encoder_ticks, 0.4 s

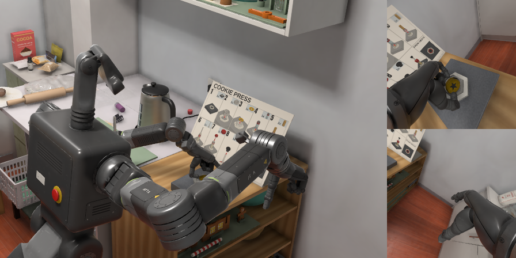R joints 52 118 -27 115 110 -61 11, 370 -468 330, 0 0 -100, 100 0 0, 96, tips 15 -12 123, 23 106 124, 6 106 125, -10 40 66, -21 39 60. L joints 55 21 -48 96 42 -72 24, 549 15 57, -7 -15 -99, -87 50 -2, 28, tips 16 -17 106, 16 -76 108, 6 -45 64, -10 -43 57, -22 -42 52. Torso joints 186. Base. Camera -555 -1137 1114, 59 66 -47, 76 -65 4
2639,3396,1735,3356,3299,1353,2176,96,15,-12,123,23,106,124,6,106,125,-10,40,66,-21,39,60,2669,2285,1503,3139,2531,1226,2322,28,16,-17,106,16,-76,108,6,-45,64,-10,-43,57,-22,-42,52,186,0,0,2048

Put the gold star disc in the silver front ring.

2639,3396,1735,3356,3299,1353,2176,96,15,-12,123,23,106,124,5,106,125,-10,40,66,-21,39,60,2671,2285,1504,3142,2532,1221,2324,32,16,-14,107,16,-78,108,6,-45,64,-10,-43,57,-22,-42,52,186,0,0,2048
